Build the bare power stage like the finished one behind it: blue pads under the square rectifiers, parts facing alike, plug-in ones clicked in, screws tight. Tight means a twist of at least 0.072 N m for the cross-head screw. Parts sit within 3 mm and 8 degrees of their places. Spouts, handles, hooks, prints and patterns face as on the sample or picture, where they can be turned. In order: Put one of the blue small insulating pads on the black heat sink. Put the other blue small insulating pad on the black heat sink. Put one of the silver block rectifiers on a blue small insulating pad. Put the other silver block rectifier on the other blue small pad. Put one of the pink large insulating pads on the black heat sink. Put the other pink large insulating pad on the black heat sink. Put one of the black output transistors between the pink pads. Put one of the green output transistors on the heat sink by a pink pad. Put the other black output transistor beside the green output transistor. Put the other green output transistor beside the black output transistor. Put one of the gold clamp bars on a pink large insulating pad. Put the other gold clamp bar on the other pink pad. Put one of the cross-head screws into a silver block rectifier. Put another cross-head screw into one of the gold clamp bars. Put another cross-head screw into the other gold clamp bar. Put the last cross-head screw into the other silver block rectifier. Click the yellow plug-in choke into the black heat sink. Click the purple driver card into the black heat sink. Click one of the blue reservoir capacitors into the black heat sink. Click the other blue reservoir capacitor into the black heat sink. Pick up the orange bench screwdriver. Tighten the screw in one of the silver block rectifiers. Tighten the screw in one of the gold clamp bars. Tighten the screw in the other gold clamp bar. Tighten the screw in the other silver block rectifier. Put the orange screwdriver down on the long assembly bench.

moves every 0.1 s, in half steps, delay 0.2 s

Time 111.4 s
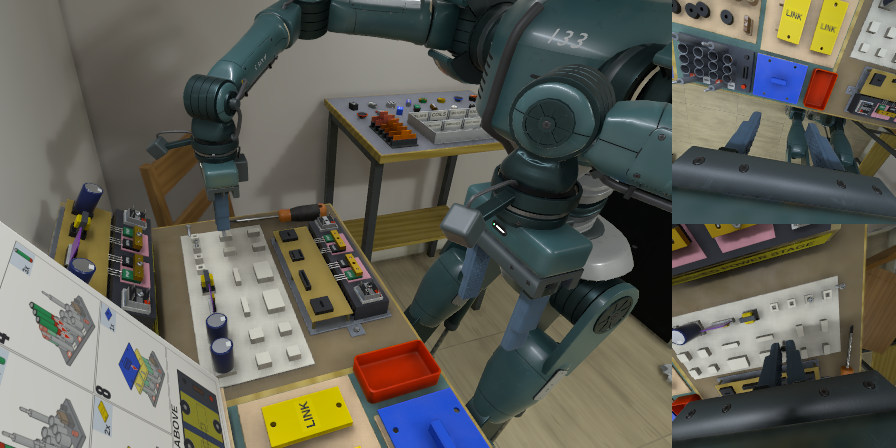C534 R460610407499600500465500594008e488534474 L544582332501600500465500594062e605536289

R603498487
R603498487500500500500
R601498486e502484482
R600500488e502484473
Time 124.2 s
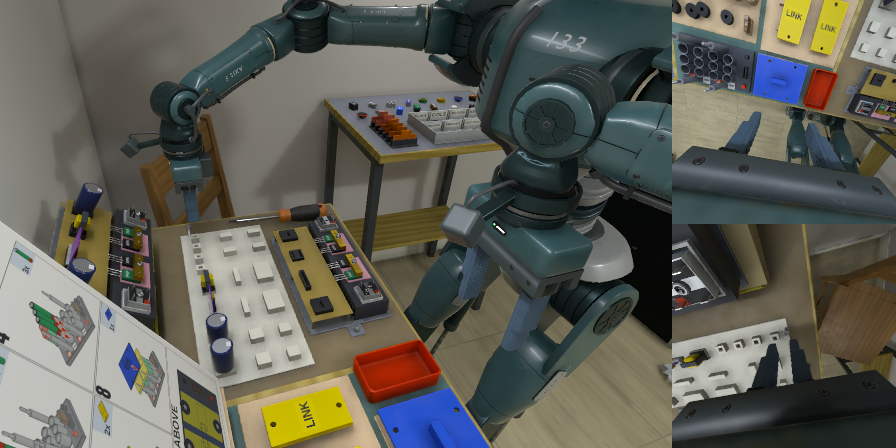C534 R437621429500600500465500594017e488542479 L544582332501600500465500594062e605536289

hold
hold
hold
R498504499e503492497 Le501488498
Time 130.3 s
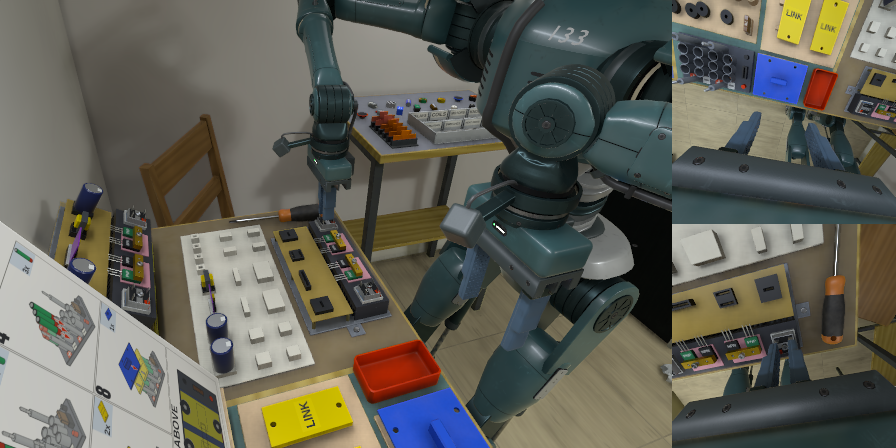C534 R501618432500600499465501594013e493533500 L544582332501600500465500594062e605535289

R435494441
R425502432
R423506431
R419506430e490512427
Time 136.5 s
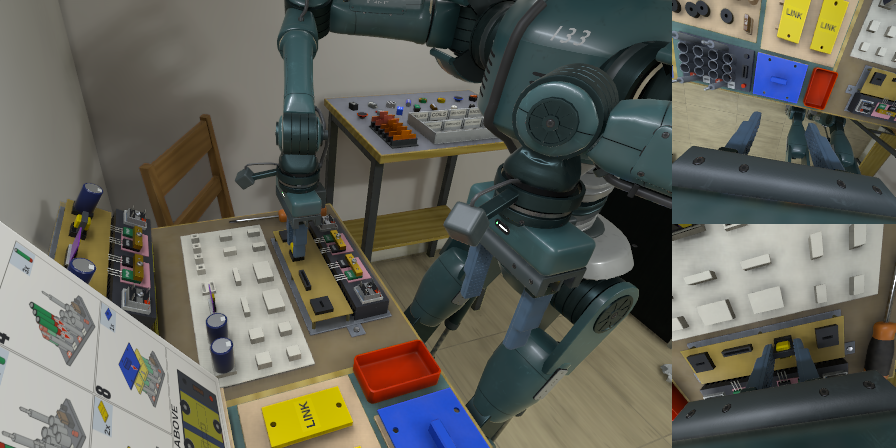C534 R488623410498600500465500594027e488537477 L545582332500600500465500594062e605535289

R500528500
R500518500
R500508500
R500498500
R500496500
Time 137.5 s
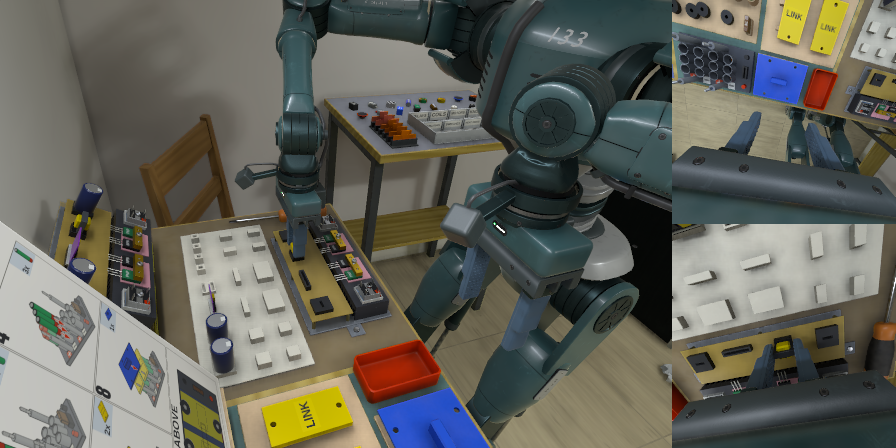C534 R488623410498600500465500594027e488537478 L544582332501600500465500594062e605535289

hold
hold
R500500500
R502488501
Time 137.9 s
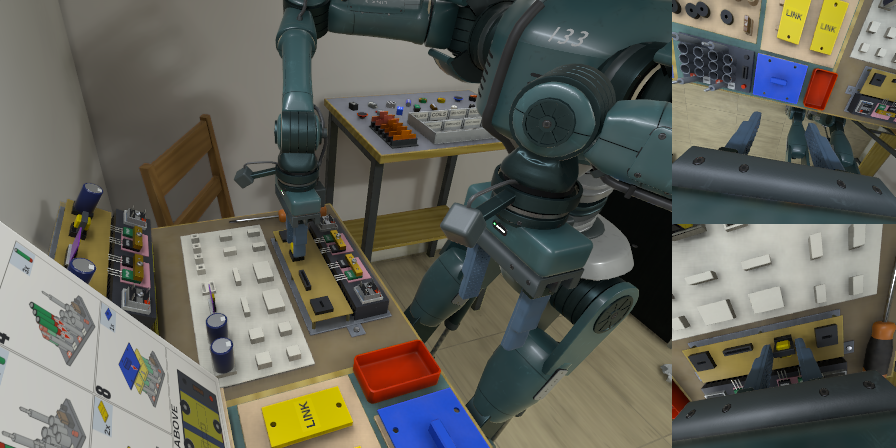C534 R488622410499600500465500594032e488536478 L544582332501600500465500594062e605535289

R500472500498502499500 L497500501500502500490
R499456504494506498500e503472524 L490504505
R496448507489512496500 L477510512
R493458510483520495500 L455518523
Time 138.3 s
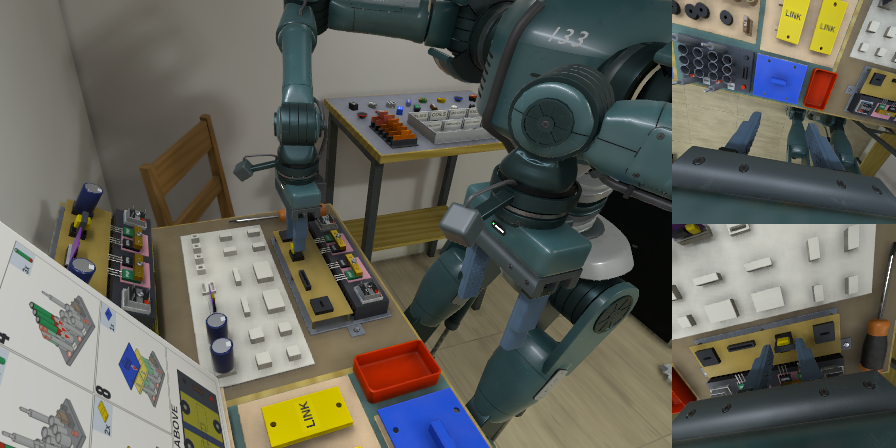C534 R488618410500600498466501594032e488535479 L543582332500600500466500594058e605535289

R491474514479524493500 L432526535
R491484516478526491500 L419532543
R492486512478526491500 L419532543e405504522
R496492507485516495500e511530545 L450520526
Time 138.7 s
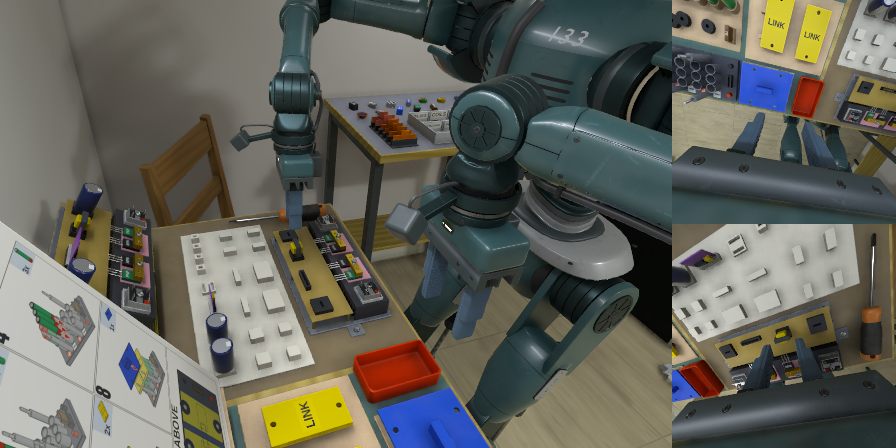C534 R487610413502599485481516597032e490531490 L532587338501600500466500594052e593536290

R499498502e507552525 L485506508e486492504
Re504560514 Le499502497
Re506560508
Re508560507
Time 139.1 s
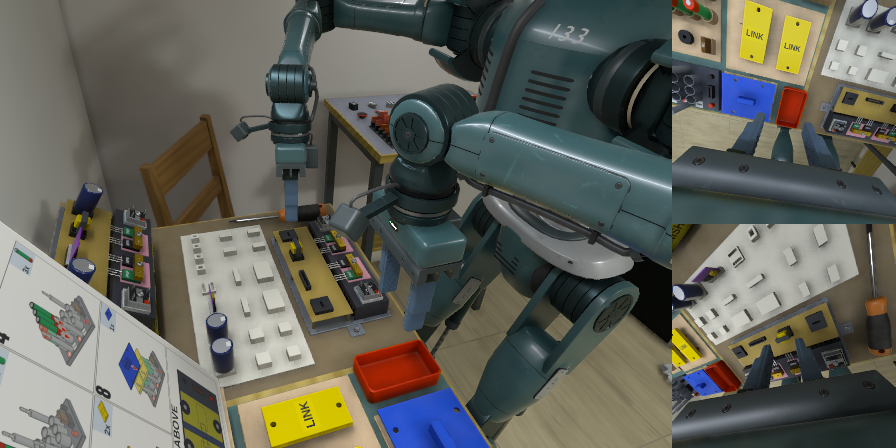C534 R486608414503597476491525597032e492538500 L524591343501600500466500594052e579535293

Re511562506
R501500498e512560502
Re513560498
Re514560494
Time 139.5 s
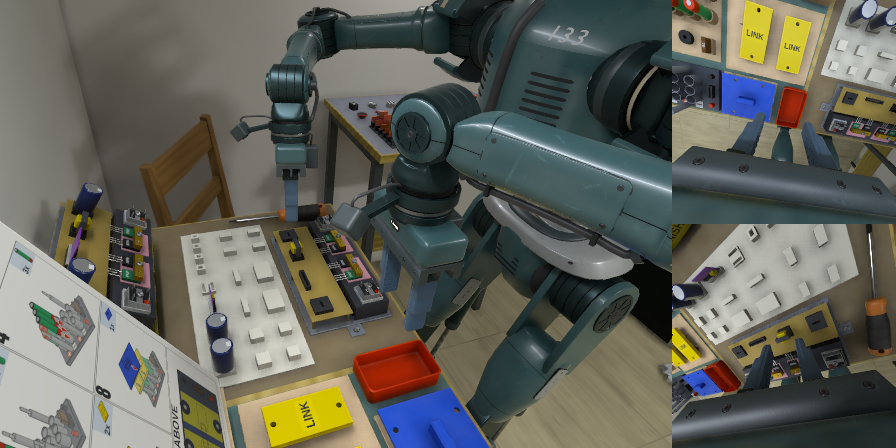C534 R486608414503597476491524597032e494551501 L524590343501600500466500594052e580536293

Re517560493
Re519558492
Re521558486
Re524560483
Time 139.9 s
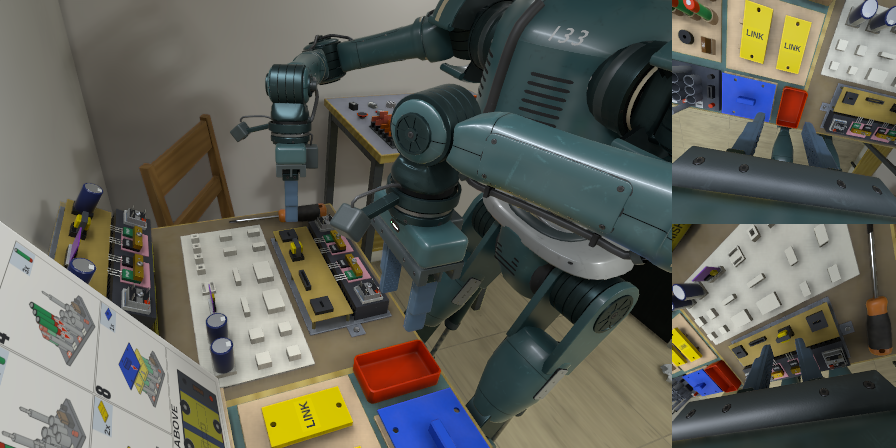C534 R486608414503597476491524597032e497564500 L524591343501600500466500594052e580536293

Re526560477
Re527558473
R500498500498502499520e528552479 L490504505
R496494505489512496500e522526509 L457516522
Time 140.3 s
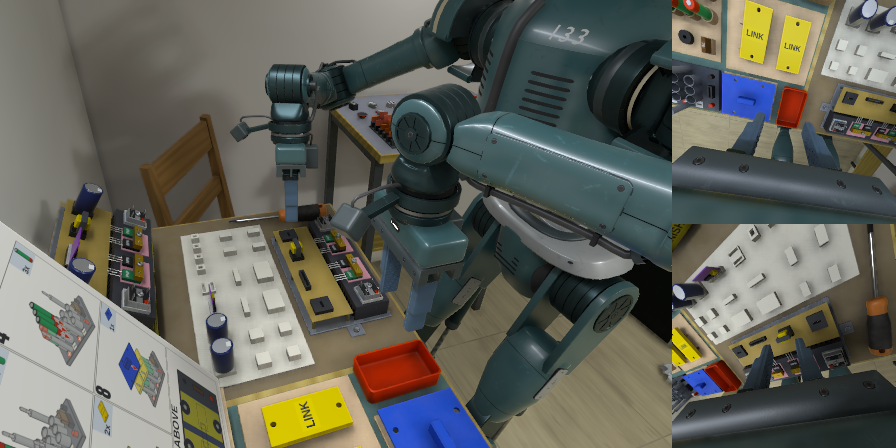C534 R486608414503597476491524597032e502577497 L524591343501600500466500594052e580536293

R493490510481522494500 L425528537
R491488516477526493500 L412534545
R493488515475526492500 L411536549
R494488513475526492500 L411534547
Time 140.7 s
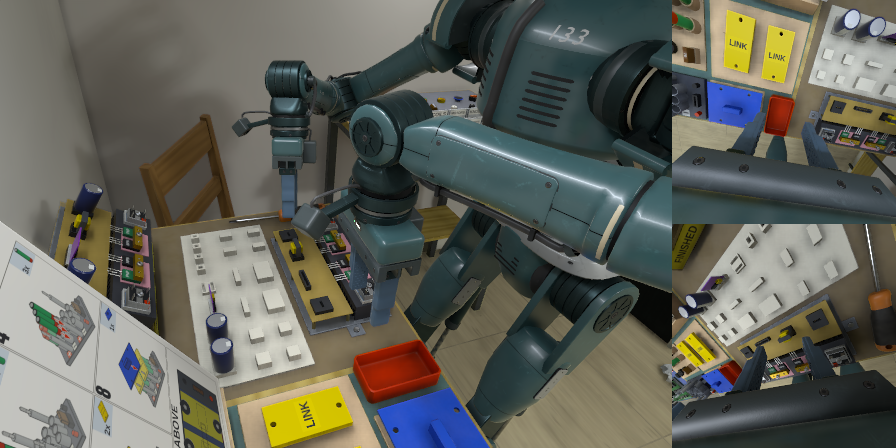C534 R485607416503594466503534594052e508584497 L512595349501600500466500594052e570538297

R494490513475526492500 L411534547
R494490513477526493500 L410536547
R494490513477526493500 L411536547
R494492513475528492500 L411536547
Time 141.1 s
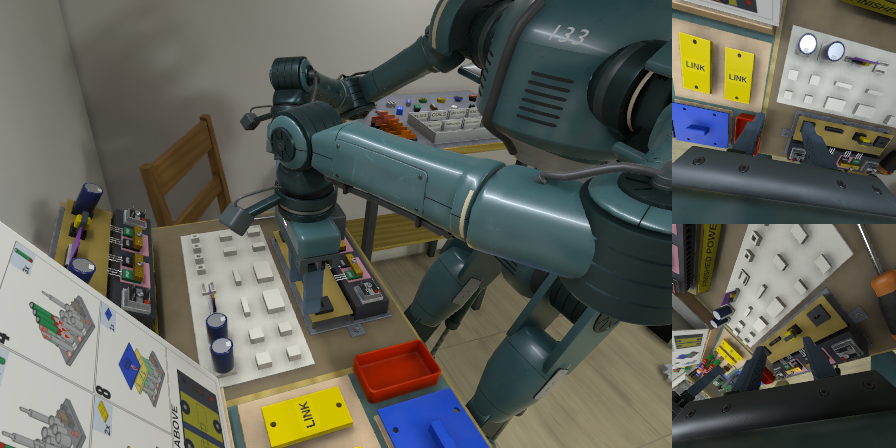C534 R483604419499586449523550584052e515586507 L493602360501600501466500594052e552542310

R496494513475526492500 L412534545
R496494513477526493500 L413534544
R496494511479526493500 L415534542
R496496513477526493500e547514523 L427536538
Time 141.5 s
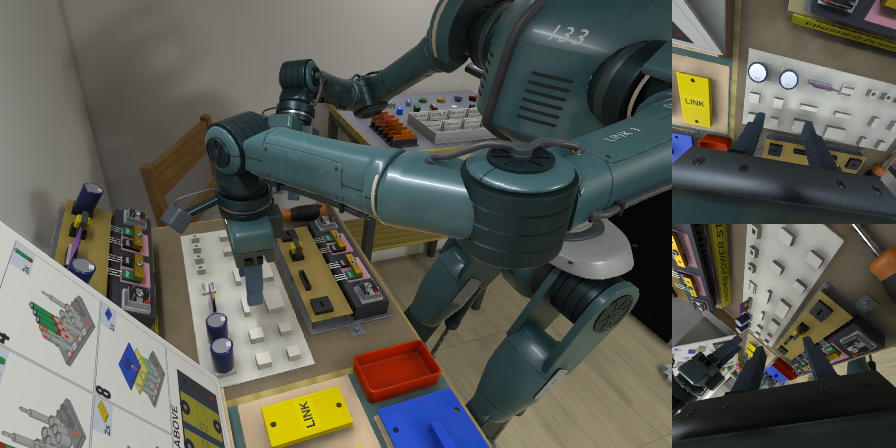C534 R482602422492575435541562567052e523588516 L474610370501600501466500594052e538546328

R496496513477524493500 L442536530
R498496512477524493500 L465532518
R498496512477526493500 L486524506
R498498512477526493500 L496514499
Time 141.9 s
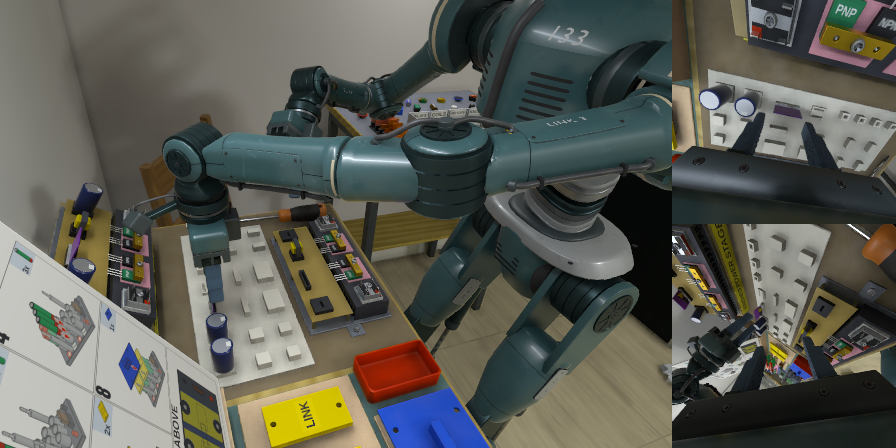C534 R482601425482564425555570546052e534590522 L460618378501600501466500594052e530551352

R498500514477526493500
R497502516475528492500
R500502515477526493500
R501502515477526495500
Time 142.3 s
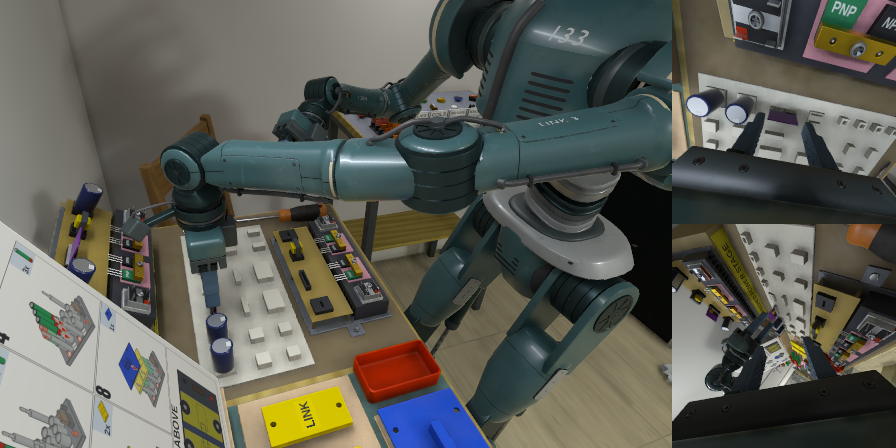C534 R481601428470551420566572521052e546593525 L459621379501600501466499594052e529552357

R501502515477526493500
R501504515477528493500
R501504515477526493500
R501506515477526493500
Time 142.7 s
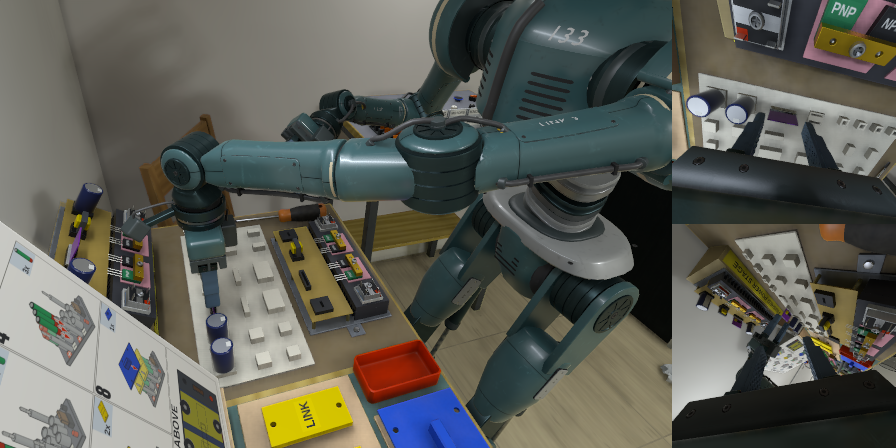C534 R481601431455538419571570494052e560597524 L459621378501600501466499594052e529552357

R501508515475526492500
R503510516475526494500
R505510518477526493500e577516449
R507510519477526493500
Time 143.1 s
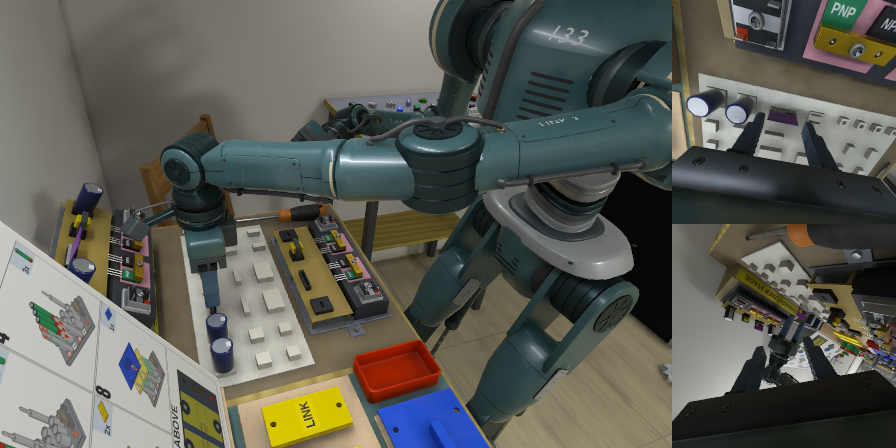C534 R482603434441526423571562467052e575601518 L459621378501600501466499594052e529552357

R507512517477528493500
R507514517477528493500
R507514517477526493500
R508516519477526493500
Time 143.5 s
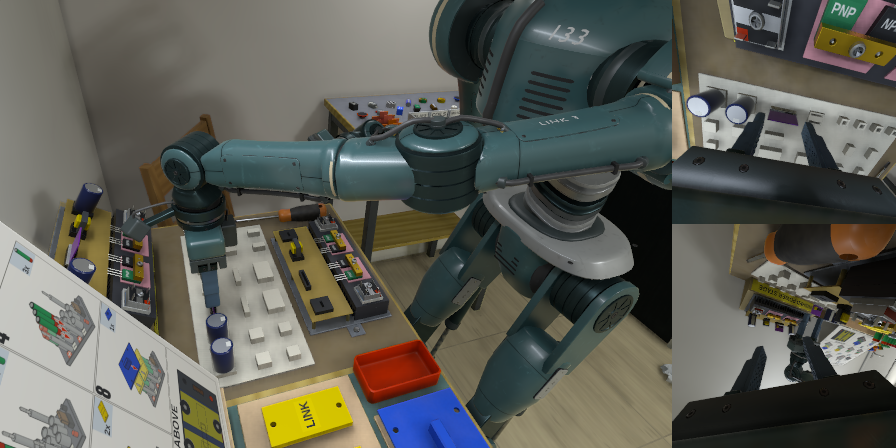C534 R483605439427516433564551442052e590603507 L459621378501600501466499594052e529552357

R508518519477526493500
R511518518477526493500
R511518518477526495500
R511520518477526495500
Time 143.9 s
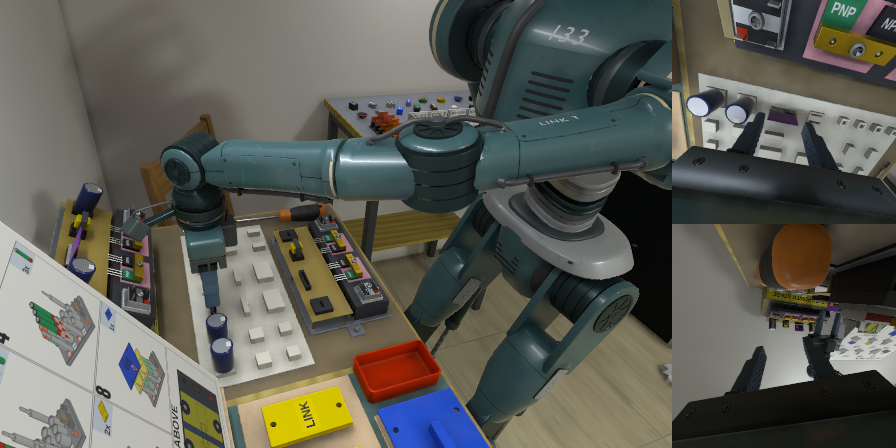C534 R485609443416509446553535423052e601601500 L459621378501600501466499594052e529552357

R513524519475526492500
R515524519477526493500
R517524520479526493500
R515522518479524493500
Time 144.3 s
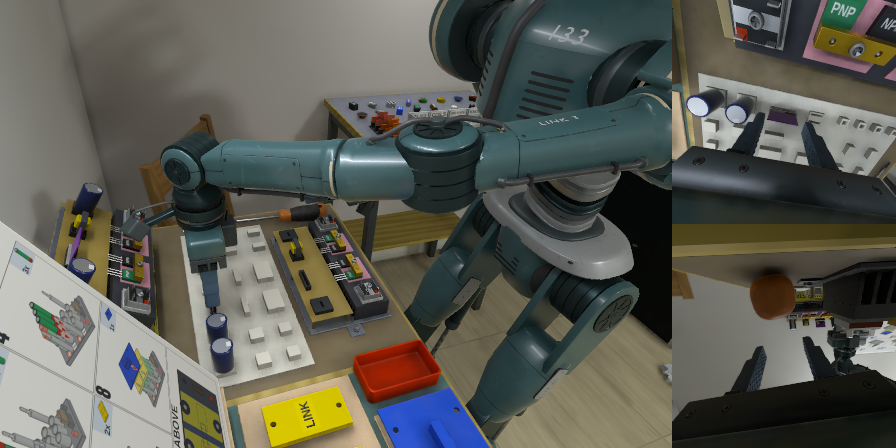C534 R488613447407505463537517409052e606599500 L459621378501600501466499594052e529552357

R512520514483520495500
R506512508490512497500
R501504503496504499500
hold
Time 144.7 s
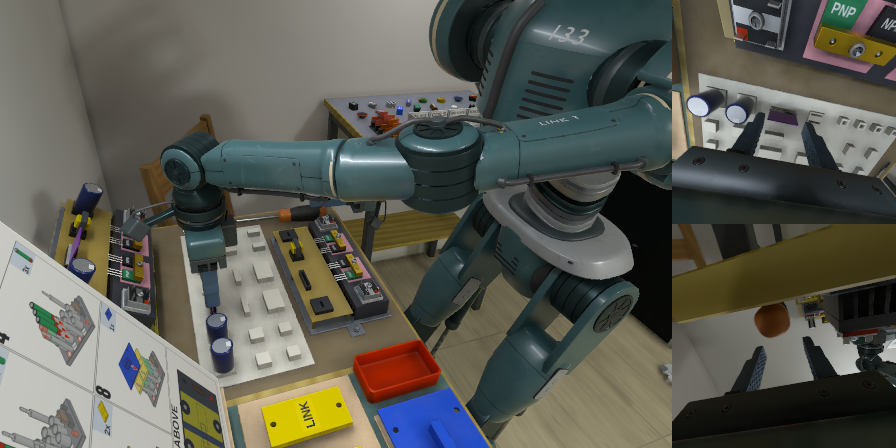C534 R491618450403505478522503403052e608597499 L459621378501600501466499594052e529552357

hold
L500508500500498500500
L501516498
L500520500
L500518500
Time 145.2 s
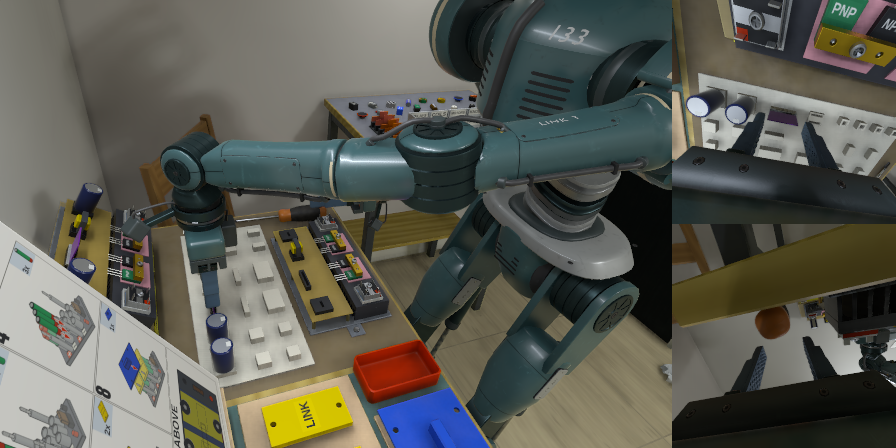C534 R491618450402505478522502402052e608597499 L459621378501600501465499594052e530553357

L500512500
hold
hold
L500500500500500500482
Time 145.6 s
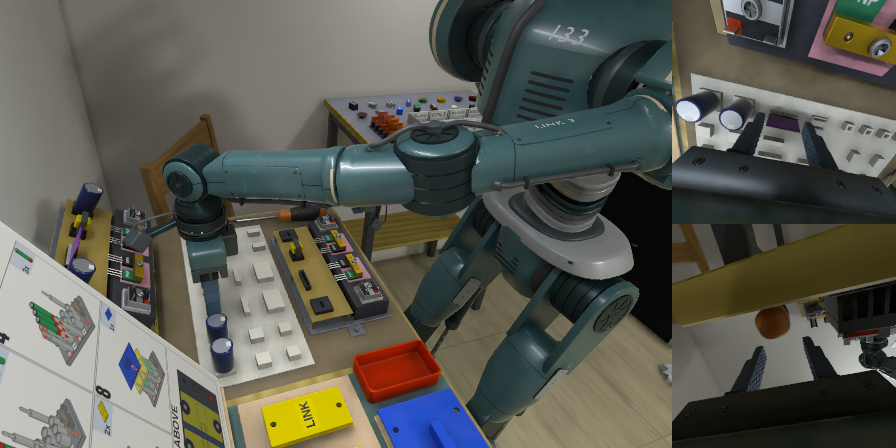C534 R491618450402505478522502402052e608597499 L459625378501600501465499594052e530555359

hold
hold
hold
hold
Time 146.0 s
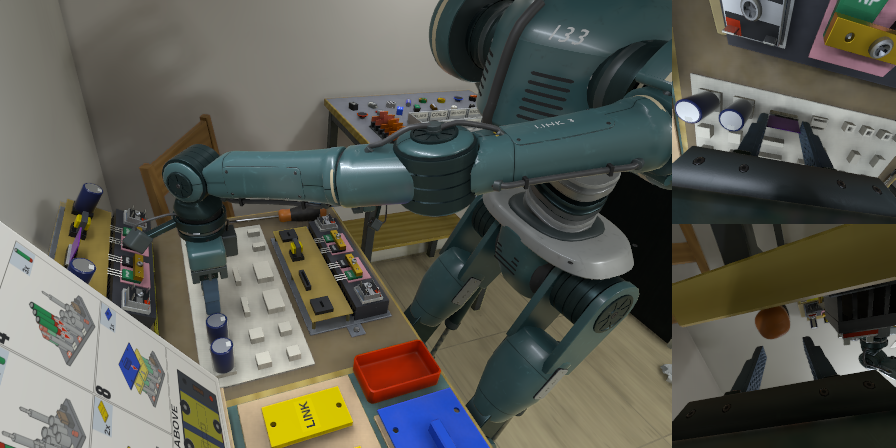C534 R491618450402505478522502402052e608597499 L459625378501600501465499594044e530555359

hold
L500490500
L502480501
L507468504
L517462507
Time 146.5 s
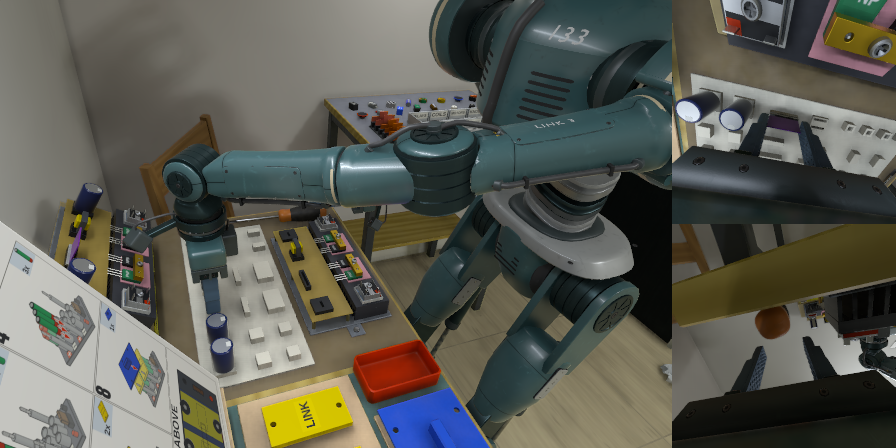C534 R491618450402505478522502402052e608597499 L459624378501600501465500594043e530554359

L536460518
L559468527
L574478532
L583488537
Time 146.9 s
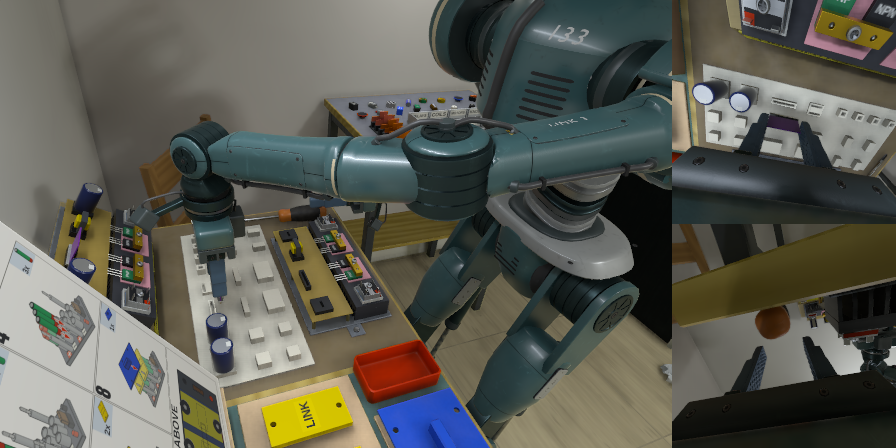C534 R491618450402505478522502402052e608597499 L463617380500600501465500594043e531550349

L588496539
L590500541
L577506535
L559512527
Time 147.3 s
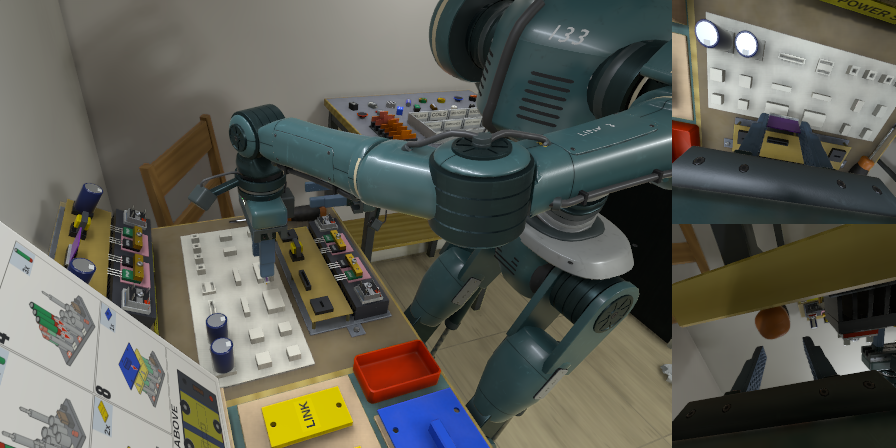C534 R491618450402505478522502402052e608597499 L481613388500600500465500594043e535548336

L536516518
L515518507
L502514501
hold
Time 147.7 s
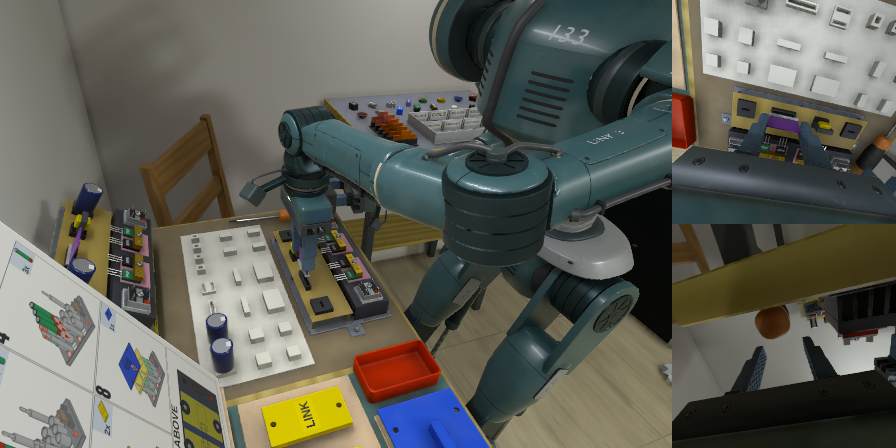C534 R491618450402505478522502402052e608597499 L494615393500600500465500594043e536550332

L499500502
hold
hold
hold
hold
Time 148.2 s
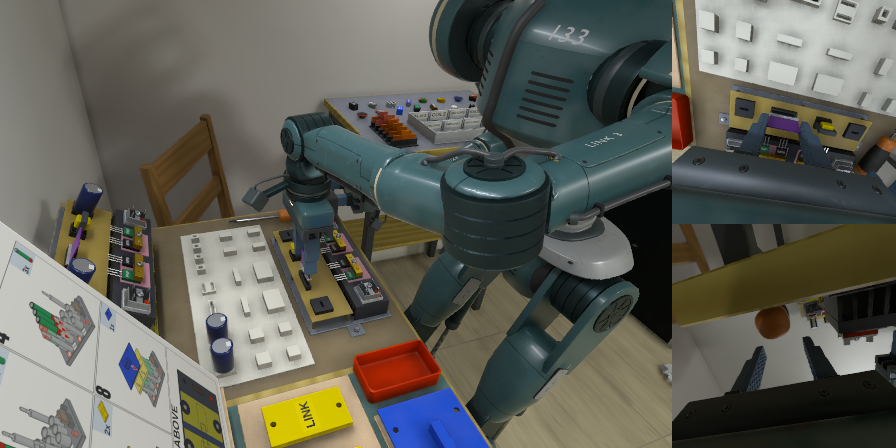C534 R491618450402505478522502402052e608597499 L494617394501600500465500594043e537551332

L498506499
L498510499
L500514500
L500516500
L500520500
L500524500
